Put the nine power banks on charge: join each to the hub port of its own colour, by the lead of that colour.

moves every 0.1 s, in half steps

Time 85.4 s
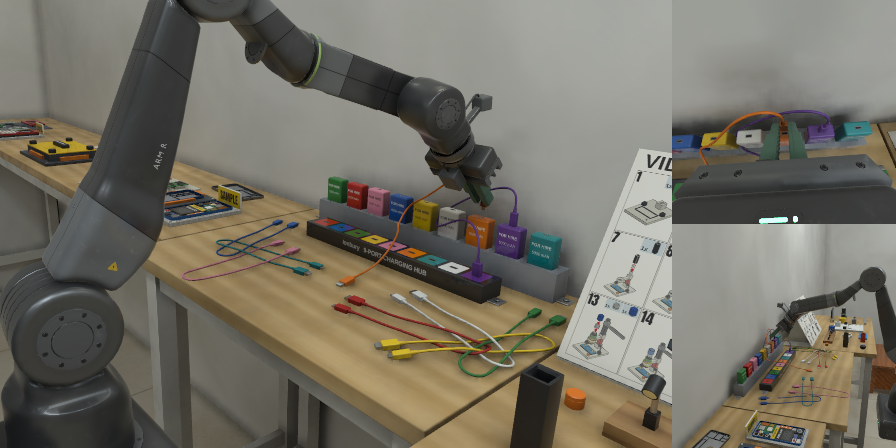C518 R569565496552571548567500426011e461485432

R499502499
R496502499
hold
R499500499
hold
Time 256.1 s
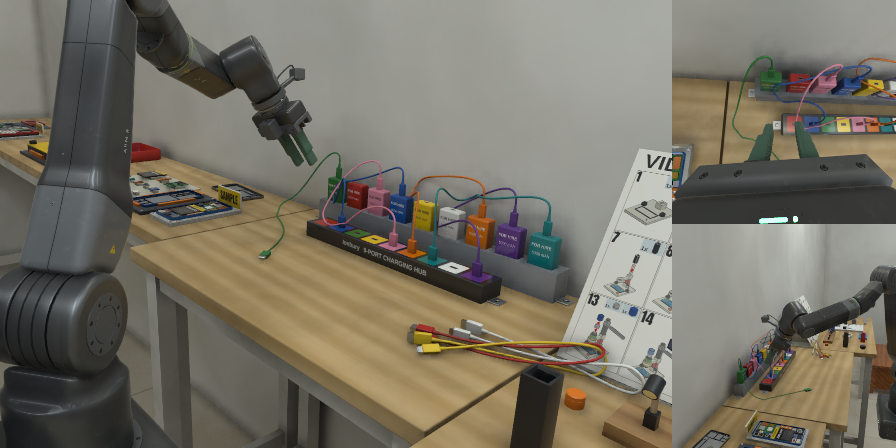C518 R489563542546586520571477434030e431484448

R475538450446490524500
R478540450448488528500
R479540452451488531500
R478538453452488532500
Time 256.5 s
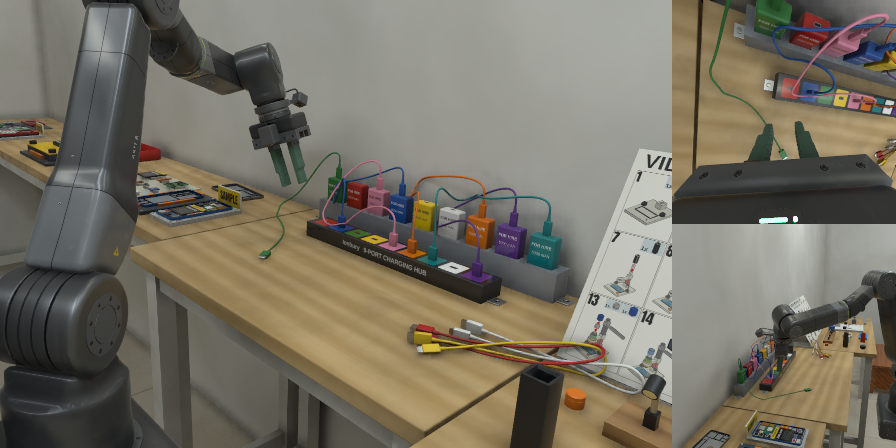C518 R483571532528595489582470451030e434488457

R478538456454486536500
R479536457457486539500
R481536458461486540500
R480536460462488542500
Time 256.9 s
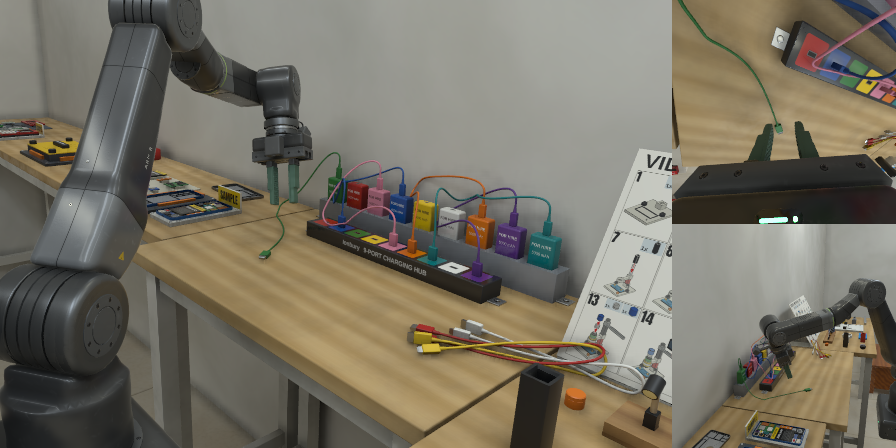C518 R479579523504591460593482469030e439496467

R481534464466490537500
R486532468471492533500
R489530474477494522500
R492532479484498512500
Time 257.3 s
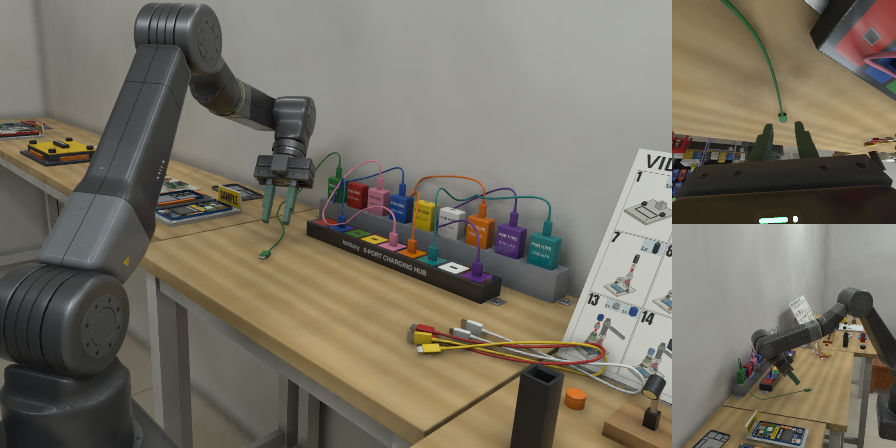C518 R475587517487579440597499477030e444504476

R495522485
R498512493499500501500
R501504499
R501504499
